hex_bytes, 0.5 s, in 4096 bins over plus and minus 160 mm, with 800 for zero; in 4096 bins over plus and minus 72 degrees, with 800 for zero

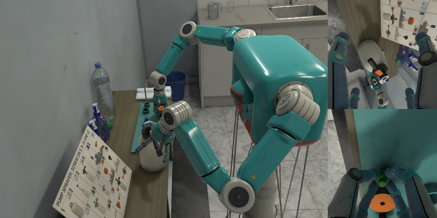R -91 950 1476, -1 100 -1, -67 0 74, 17, tips 0 -15 123, 15 0 123, 0 16 123, -16 0 123. L -87 692 883, -41 81 42, -79 -8 -61, 126, tips 0 72 123, 72 0 124, 0 -73 124, -73 0 123. Base. Camera 981, -4 53 85, 100 8 0

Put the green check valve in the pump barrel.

94E6D05828018007C6FA6800800800800800800800800800800800800800800800800800800000800800800800800800800800800800800800800800800
